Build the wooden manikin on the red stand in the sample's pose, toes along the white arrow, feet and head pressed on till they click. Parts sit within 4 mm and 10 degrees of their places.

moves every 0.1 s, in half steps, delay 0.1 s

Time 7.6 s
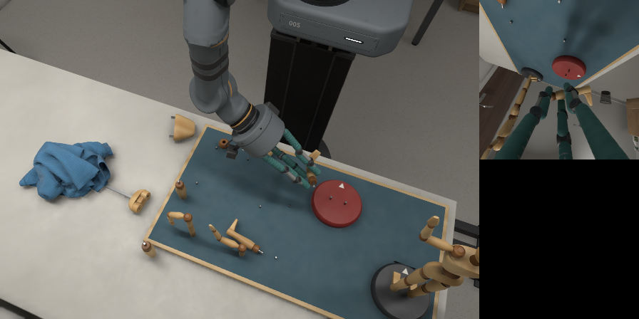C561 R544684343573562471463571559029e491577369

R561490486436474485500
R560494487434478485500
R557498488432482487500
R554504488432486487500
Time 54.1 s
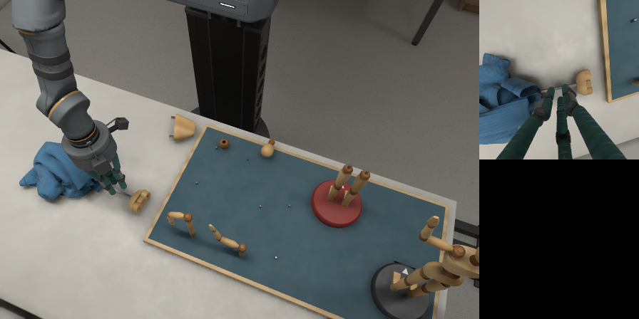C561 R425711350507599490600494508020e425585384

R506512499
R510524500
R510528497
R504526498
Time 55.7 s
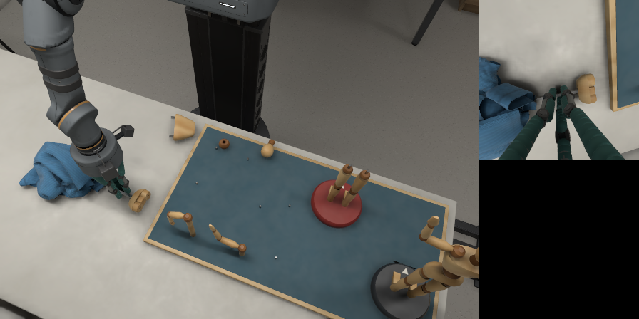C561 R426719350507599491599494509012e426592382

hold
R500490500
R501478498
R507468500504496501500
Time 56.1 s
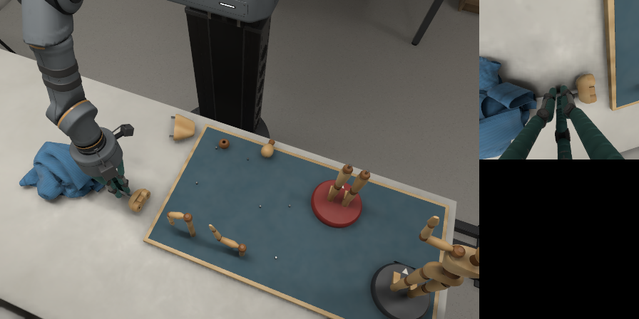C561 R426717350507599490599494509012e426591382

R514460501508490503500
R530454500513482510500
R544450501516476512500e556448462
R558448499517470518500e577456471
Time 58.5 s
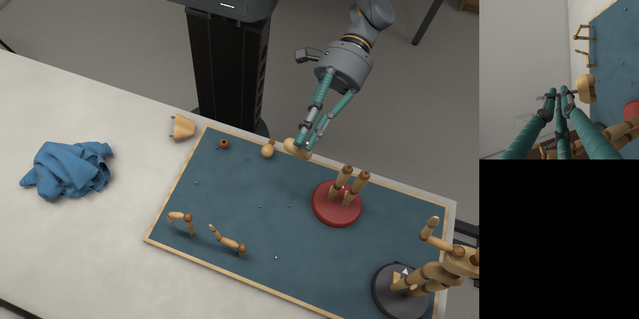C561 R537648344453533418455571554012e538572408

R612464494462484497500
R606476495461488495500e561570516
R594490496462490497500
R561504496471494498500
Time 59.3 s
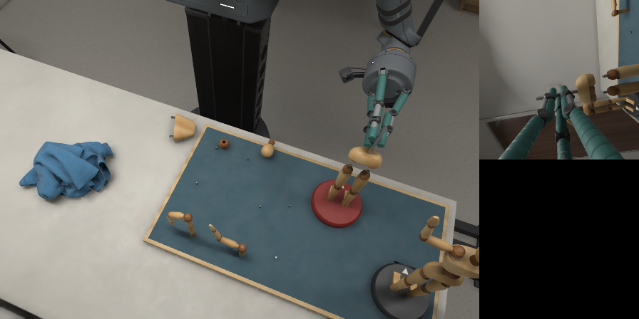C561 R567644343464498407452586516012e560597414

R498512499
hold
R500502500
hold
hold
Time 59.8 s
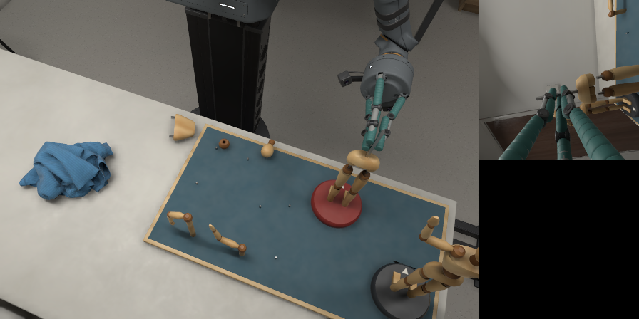C561 R567647343464498407452586517012e560599414

R497502498498500499500
R494506495
R495508496498500499500
R500506497
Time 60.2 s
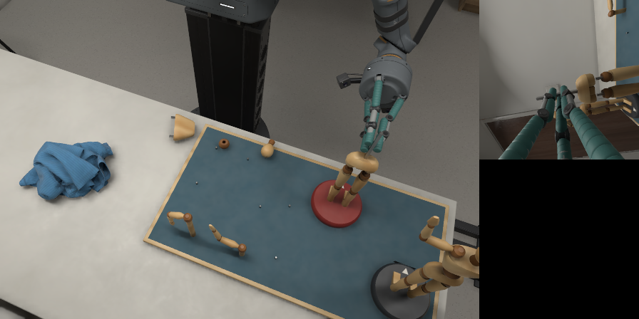C561 R566648342464498407453587516012e560600413

R500506500
R500508500
R500510500
R500508500
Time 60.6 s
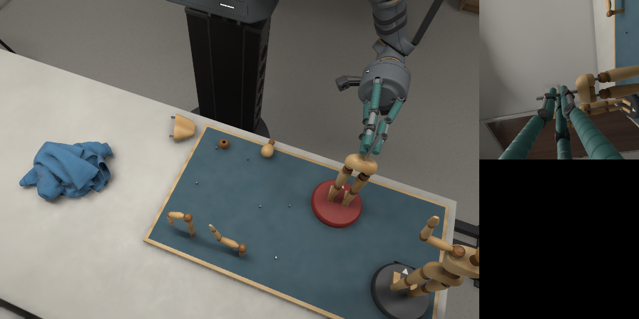C561 R566649342464498407453587516012e560601413

R502506501
hold
hold
hold
R500506500
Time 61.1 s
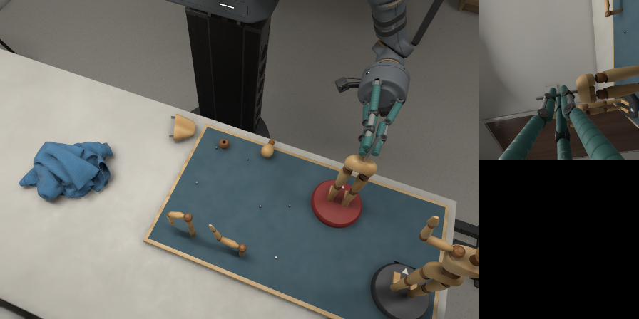C561 R567650342464498407453587516012e561603413

R499512502
R500512500497500500500
R500506500
R500502500
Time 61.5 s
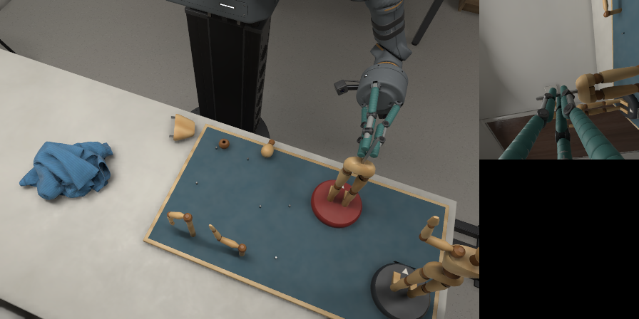C561 R567652342464496407453587515011e561605413

hold
hold
R500502500501500498515
hold
hold
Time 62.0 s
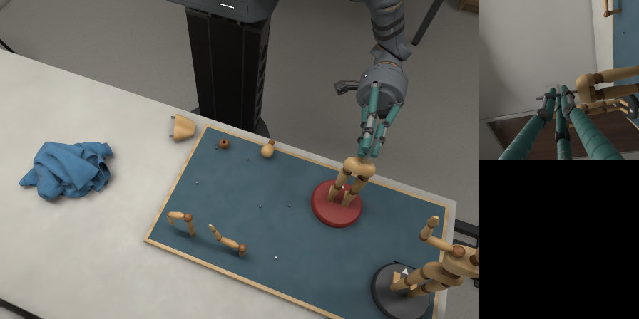C561 R567652342464497407453587515014e561605413

hold
hold
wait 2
R503500510
R507502520502498501500
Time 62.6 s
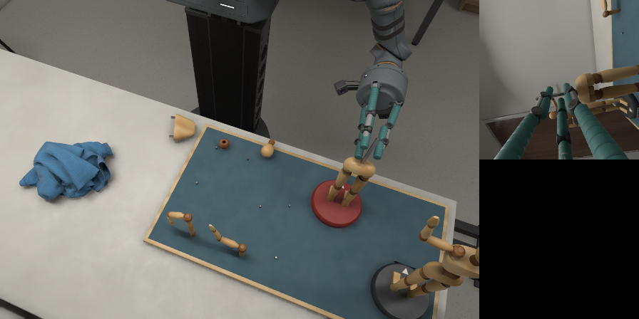C561 R567653342464497407453587515027e561605413

R509504532506492502500
R507506538512488504500
R493510540518486503500
R480516540523484502500
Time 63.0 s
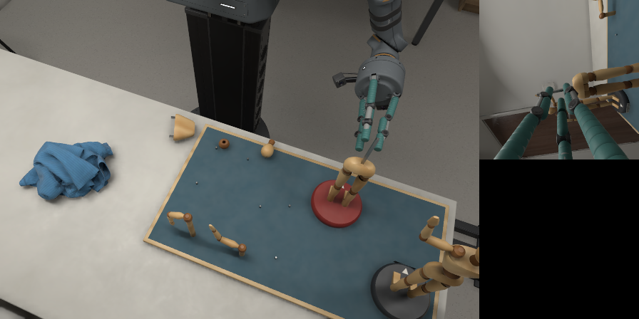C561 R568653348470501405451585516027e560602418

R464522541530488500500
R453526542535492494503
R442532544541498486500e424424515
R431538545546506479506
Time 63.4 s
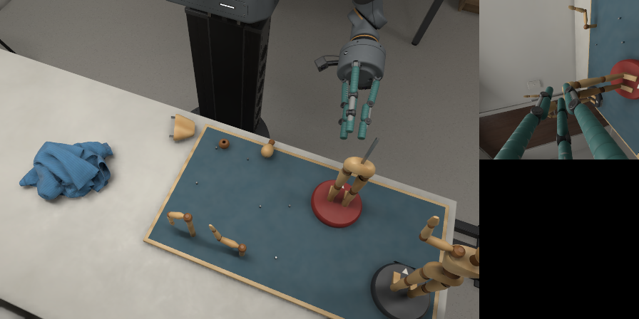C561 R561658357480521404449581529028e550589425

R425540543548516473500
R427538540549526469503
R429538537548534466500
R432536534545538467503
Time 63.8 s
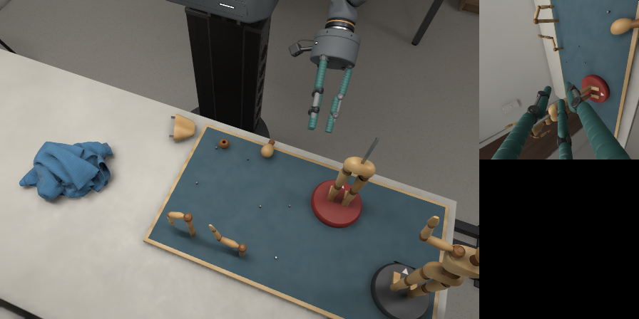C561 R545666367479555419468574559036e533573425

R434536531543542467500
R435536529540546467500
R438534526537550468500
R439532524537552468505
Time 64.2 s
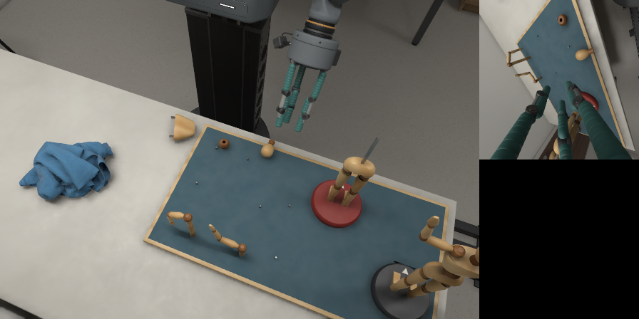C561 R530674374476582448506555584039e518563417

R438534523534556468500
R443532519530554470500
R467520510519534482500e474488458
R489508502508514493500e510488467
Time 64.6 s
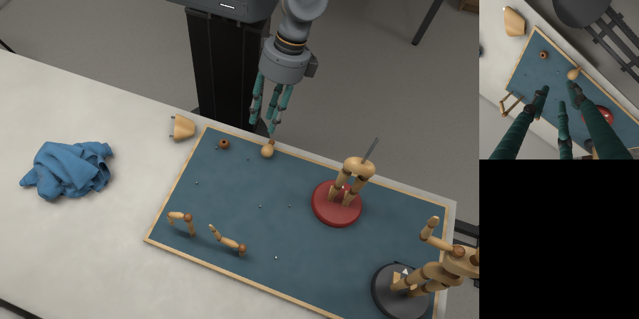C561 R517682380482596478550528582044e505558407

Re526484475
Re527486481
Re528490483
Re526490485
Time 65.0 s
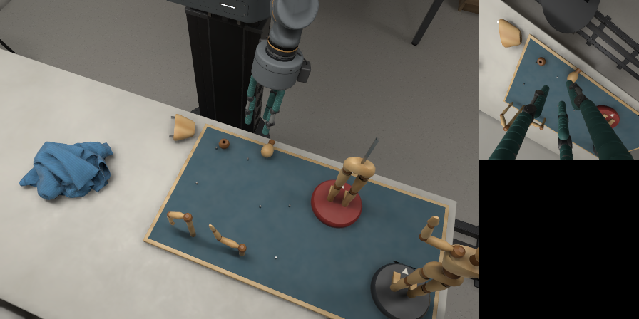C561 R516682381484597483555523580044e508555402

Re529492485
Re528494486
R493504502502506497500
R472518511511528486500
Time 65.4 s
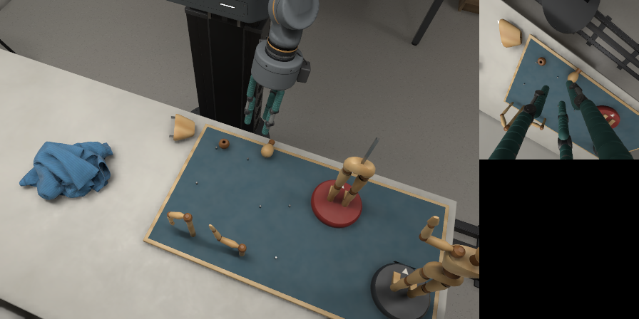C561 R516682380484597483555523580044e514553399

R451530518517548478500
R448532516515550476500
R452532514511546478500
R453532512505540484500
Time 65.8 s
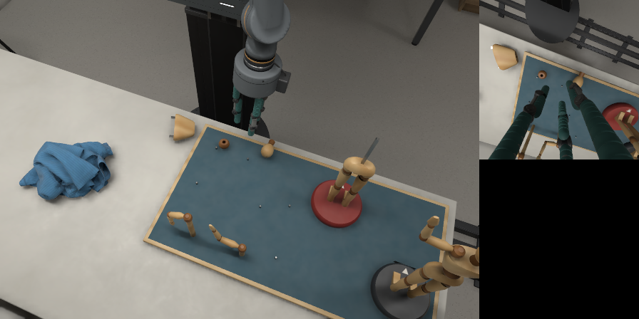C561 R507688383494600495578507562044e503556393

R453534512497534490500
R460534510492522497500
R465534506490514500500
R470538503486508505500
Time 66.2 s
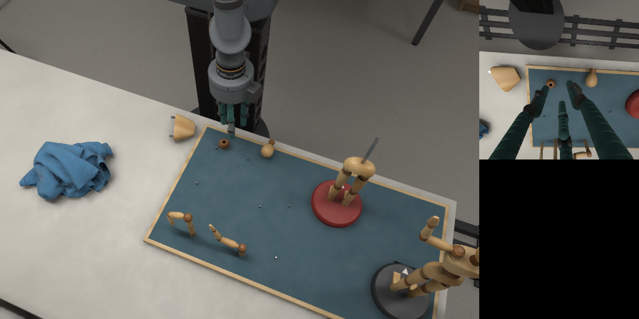C561 R498695386501600495591501541044e488564398

R476542499485504506500e486550555
R487534498e498538523
R496526495497500500500e500526503
R499518494e504516498
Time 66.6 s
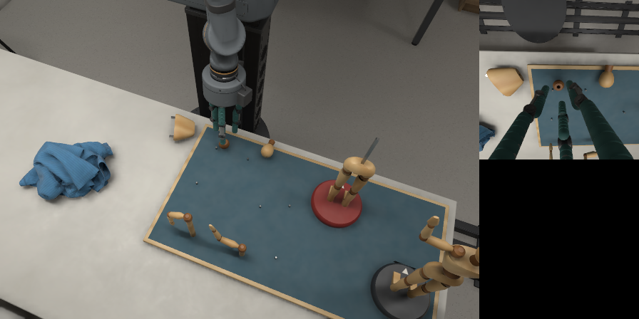C561 R493704386498599487593507537044e484574408

R498512499e500510500
R501502498497500500500e502504501
hold
R498498499500500500500
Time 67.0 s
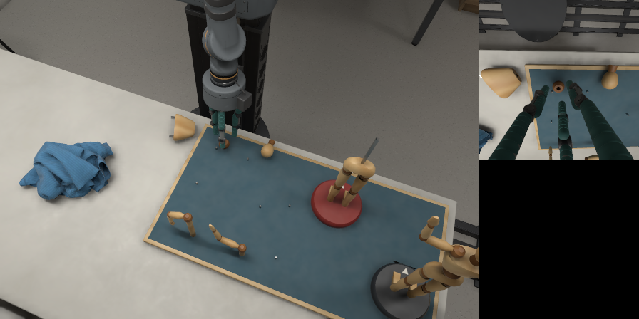C561 R493707386498599486592508537044e485576407

hold
hold
hold
R500514503
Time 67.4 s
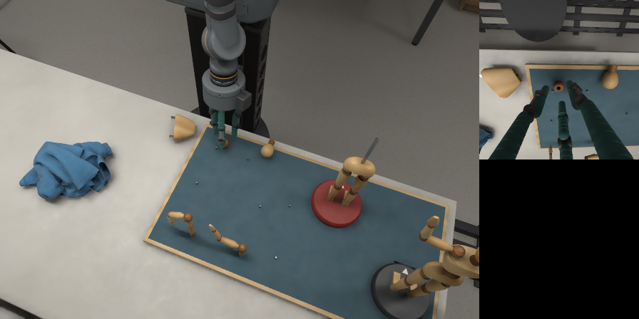C561 R493706386498599486593508537044e485576407

R498528503503502500500
R499530502
R498526499
R500518497
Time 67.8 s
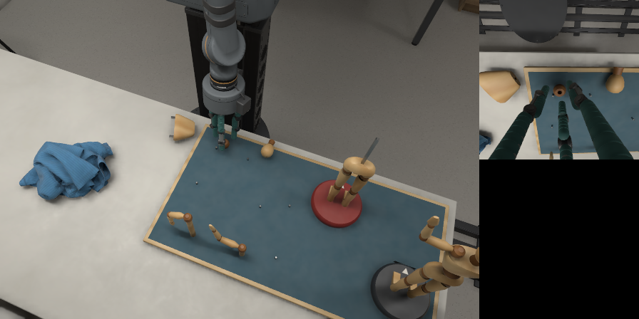C561 R493711386497599487593507536044e485580406

R498512499
hold
hold
hold
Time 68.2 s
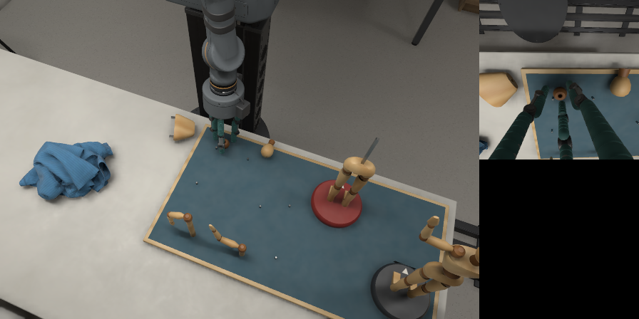C561 R492714386498599487593507536044e485583406

R501500498500500500460
R501500498500500500460
R500502500500500500460
R500502500500500500461
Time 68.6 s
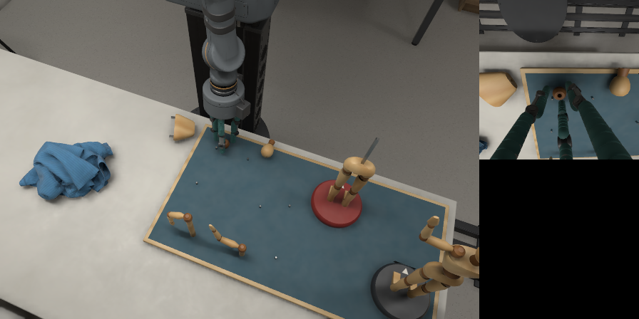C561 R492714386498599487593507536036e485583406

hold
R500500500
hold
hold
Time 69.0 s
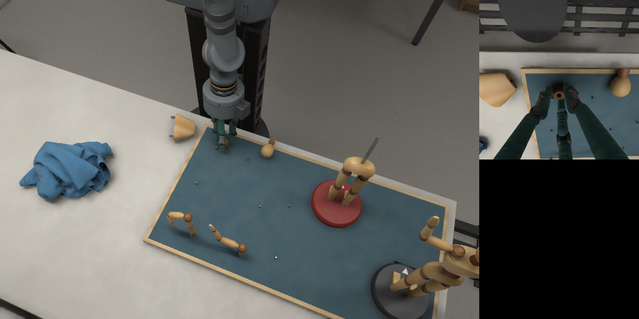C561 R492714386498599487593507536028e485584406

R500490500
R500476500499498502500
R501462498498494503500
R505450496498490506500
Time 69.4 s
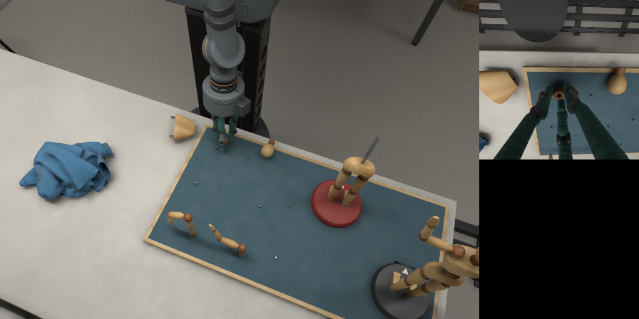C561 R493711386497599486592508538028e485581407

R514444491497484510500e531446486
R524440485493476512500e542442487
R530442480493474512500e540446490
R533444480493478512500e542450491
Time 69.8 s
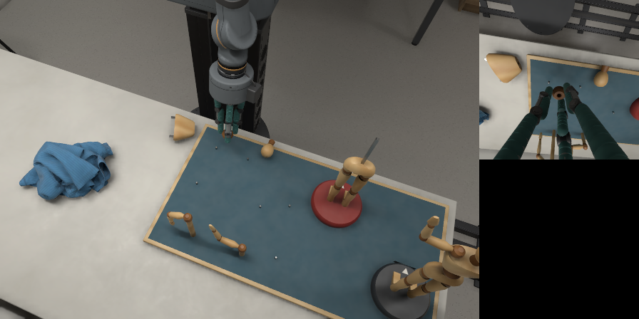C561 R496698383493598482585515550028e490569406

R534444478494480511500e538452489
R536446475494480508500e533450490
R539444475495482506500
R541446476496484505500
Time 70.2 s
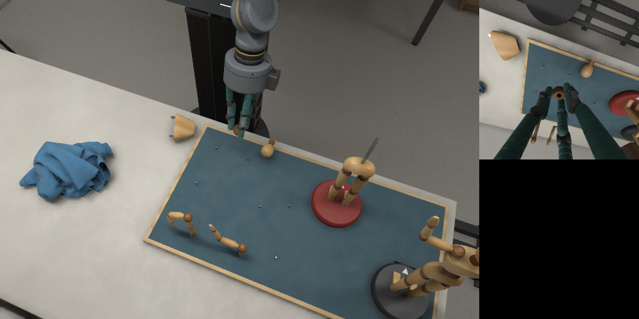C561 R504685378491597476575523562028e497558404

R543444473498486503500
R545444471498488503500
R547444471499488502500
R549442469497488500500
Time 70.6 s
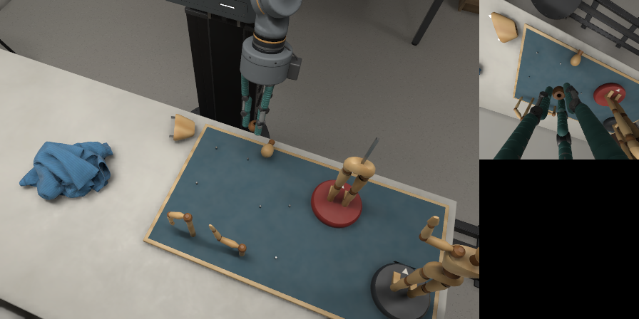C561 R513673372491596474568525569028e502547401

R549442469498488499500
R547444471500490500500
R551444469501490498500
R557440465500490497500
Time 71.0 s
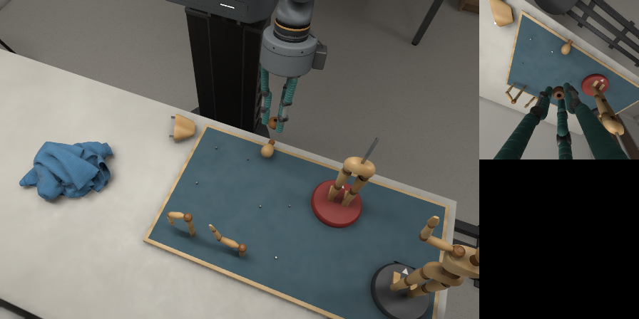C561 R524661366494596474562524575028e504538399

R560434460501490496500
R564430458504488495500
R568428456504486495500
R572428454504484495500
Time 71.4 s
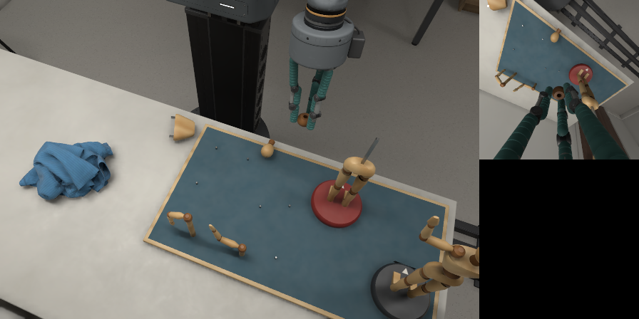C561 R537646358500597476557520580028e504533400

R572432454505484494500
R571440456505486494500
R567448458505486494500
R561456459505486494500
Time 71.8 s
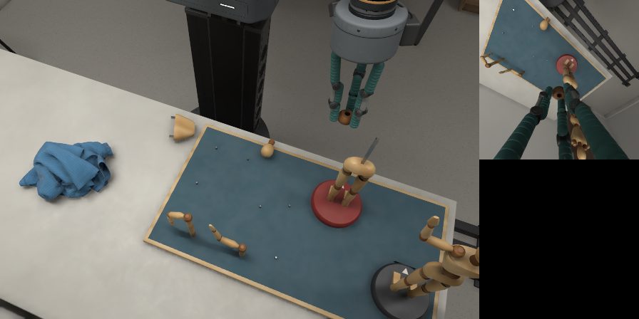C561 R553632349506598481549514586028e507533397

R555468464505486496500
R547482468506486499500
R531502479508488503500
R517518488508492503500
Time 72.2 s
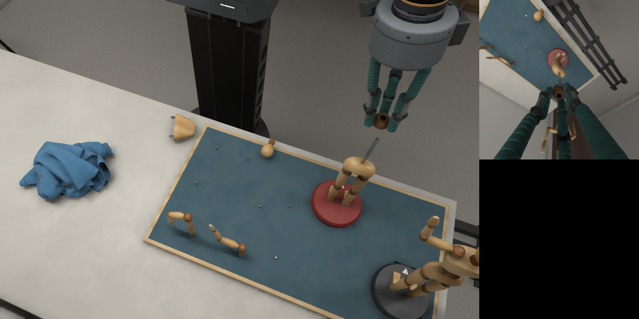C561 R565626342509599487539508592028e515538391

R506524495
R501524498502500501500
R499518502
R500512500500500500500
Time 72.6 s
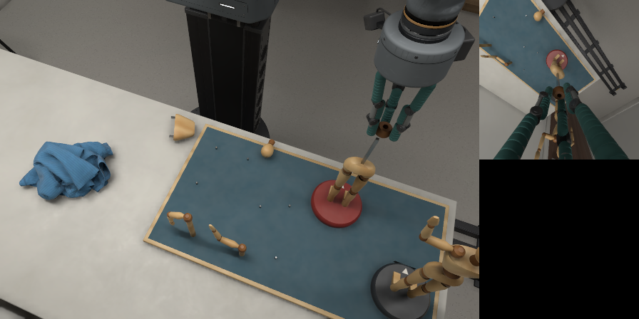C561 R566631341508599491537506593028e519542387

R500506500
hold
hold
hold
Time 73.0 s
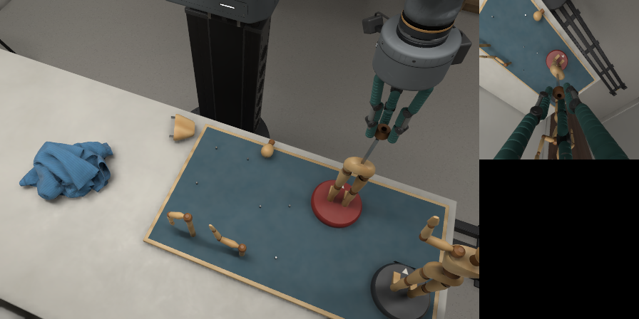C561 R566632341508599491537506593028e519542386

R500508497
R500514497
R498514499
R498510499499500502500
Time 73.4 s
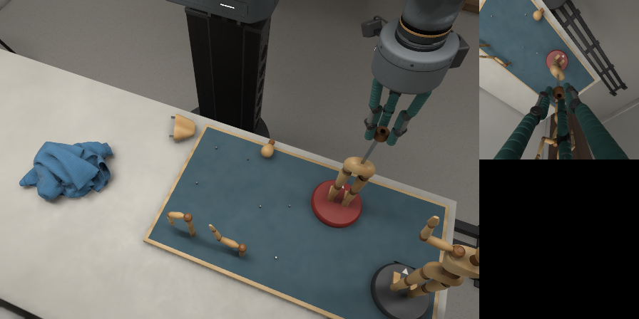C561 R566634340508599491537506593028e519542386

R500508500
R500508500
R500506500
hold
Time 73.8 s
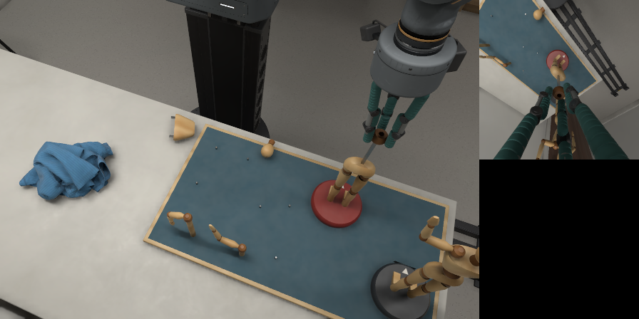C561 R566636340507599490537506593028e520543386

R500500500
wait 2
R500514500
R500528500501500498500
R501540498
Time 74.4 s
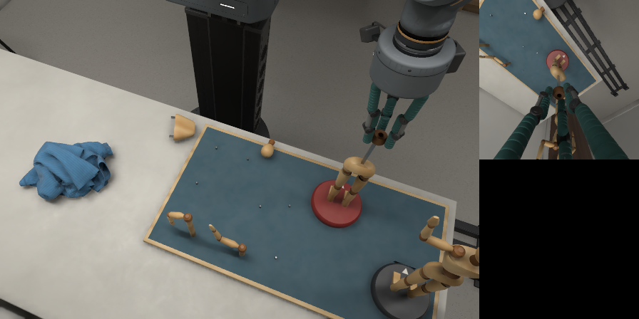C561 R566637340507599490537506593028e520543385

R500546500
R500550500
R500550500
R500552500
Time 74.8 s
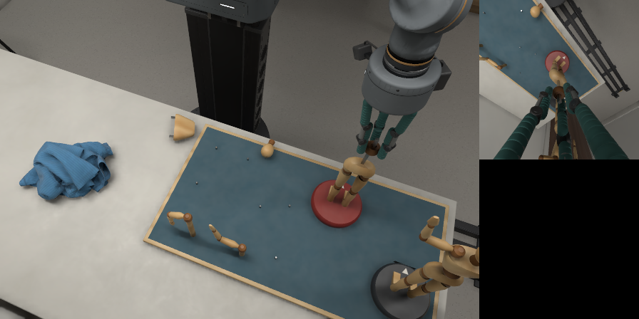C561 R566647340508599491537506593028e522547383

R500548500
R499536502
R500520500
R500508500
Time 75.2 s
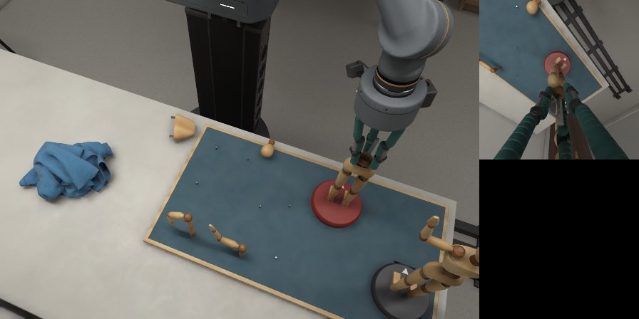C561 R566657340508599491537506593028e524551380

hold
hold
R500502500500500500515
hold
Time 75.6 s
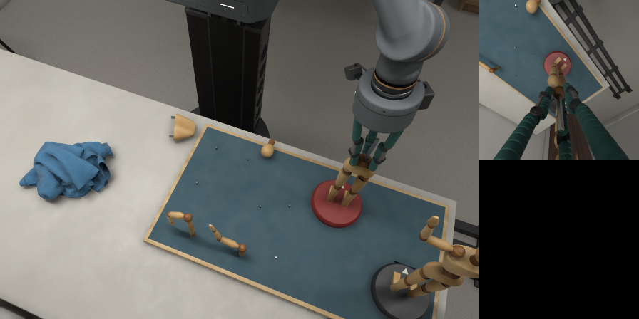C561 R566658340508599491537506593028e524551380

hold
hold
hold
hold
